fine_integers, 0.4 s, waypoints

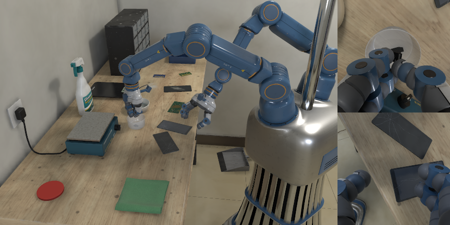R 241 395 68, 4 69 -72, 95 20 25, 59, tips 0 -41 116, 15 39 118, -15 40 117. L 441 559 70, 0 0 -100, -100 0 0, 0, tips 0 9 114, 16 -9 120, -15 -4 117. Camera -649 1145 784, 71 -50 -51, -59 -81 -3
24055,39504,6826,-15273,-20867,-8798,5852,0,-4131,11596,1485,3945,11754,-1548,4016,11724,44148,55902,6961,22155,-22194,-11,0,0,874,11414,1610,-886,11982,-1539,-444,11745

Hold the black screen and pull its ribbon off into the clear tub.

24029,39527,6811,-15289,-20858,-8793,5878,0,-4181,11580,1485,3958,11748,-1601,3966,11749,44095,55773,6097,22155,-22207,-10,0,0,924,11314,1510,-636,11832,-1539,-594,11795
